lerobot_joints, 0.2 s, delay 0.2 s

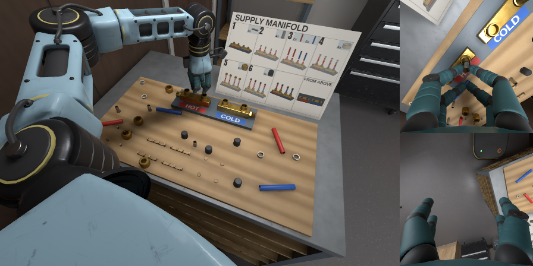R joints 149 54 -128 92 -59 102 120, 448 -320 360, 0 0 -100, 0 100 0, 112, tips 19 -66 131, 19 66 131, -19 66 131, -19 -66 131. L joints 103 69 -110 86 -84 82 -102, 493 424 116, -1 0 -100, -47 -88 1, 7, tips 19 11 131, 19 -12 131, -19 -7 129, -19 7 129. Torso joints 730. Base. Head 44 53. Camera 108 52 562, 43 42 -80, 69 -72 0
{"right_j1.pos": 149.0, "right_j2.pos": 54.1, "right_j3.pos": -128.0, "right_j4.pos": 91.7, "right_j5.pos": -58.7, "right_j6.pos": 102.3, "right_j7.pos": 119.8, "right_grip.pos": 100, "right_thumb_x.pos": 18.6, "right_thumb_y.pos": -65.9, "right_thumb_z.pos": 131.1, "right_index_x.pos": 18.6, "right_index_y.pos": 65.8, "right_index_z.pos": 131.2, "right_middle_x.pos": -18.6, "right_middle_y.pos": 65.8, "right_middle_z.pos": 131.2, "right_ring_x.pos": -18.6, "right_ring_y.pos": -65.8, "right_ring_z.pos": 131.2, "left_j1.pos": 103.0, "left_j2.pos": 68.7, "left_j3.pos": -110.4, "left_j4.pos": 86.0, "left_j5.pos": -84.4, "left_j6.pos": 82.4, "left_j7.pos": -101.8, "left_grip.pos": 6, "left_thumb_x.pos": 18.6, "left_thumb_y.pos": 11.4, "left_thumb_z.pos": 130.5, "left_index_x.pos": 18.6, "left_index_y.pos": -11.6, "left_index_z.pos": 130.8, "left_middle_x.pos": -18.6, "left_middle_y.pos": -7.0, "left_middle_z.pos": 129.5, "left_ring_x.pos": -18.6, "left_ring_y.pos": 7.1, "left_ring_z.pos": 129.5, "t1.pos": 730.0, "forward.pos": 0.0, "left.pos": 0.0, "turn_left.pos": 0.0, "pan.pos": 43.7, "tilt.pos": 52.8}

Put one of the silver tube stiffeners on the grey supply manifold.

{"right_j1.pos": 148.9, "right_j2.pos": 54.0, "right_j3.pos": -128.0, "right_j4.pos": 91.6, "right_j5.pos": -58.7, "right_j6.pos": 102.3, "right_j7.pos": 119.8, "right_grip.pos": 100, "right_thumb_x.pos": 18.6, "right_thumb_y.pos": -65.8, "right_thumb_z.pos": 131.2, "right_index_x.pos": 18.6, "right_index_y.pos": 65.7, "right_index_z.pos": 131.2, "right_middle_x.pos": -18.6, "right_middle_y.pos": 65.7, "right_middle_z.pos": 131.2, "right_ring_x.pos": -18.6, "right_ring_y.pos": -65.7, "right_ring_z.pos": 131.2, "left_j1.pos": 102.9, "left_j2.pos": 69.1, "left_j3.pos": -110.4, "left_j4.pos": 86.3, "left_j5.pos": -84.9, "left_j6.pos": 81.5, "left_j7.pos": -101.8, "left_grip.pos": 0, "left_thumb_x.pos": 18.6, "left_thumb_y.pos": 7.9, "left_thumb_z.pos": 129.2, "left_index_x.pos": 18.6, "left_index_y.pos": -5.1, "left_index_z.pos": 128.3, "left_middle_x.pos": -18.6, "left_middle_y.pos": -5.3, "left_middle_z.pos": 128.9, "left_ring_x.pos": -18.6, "left_ring_y.pos": 6.0, "left_ring_z.pos": 128.2, "t1.pos": 730.0, "forward.pos": -0.1, "left.pos": 0.0, "turn_left.pos": 0.0, "pan.pos": 43.7, "tilt.pos": 52.8}
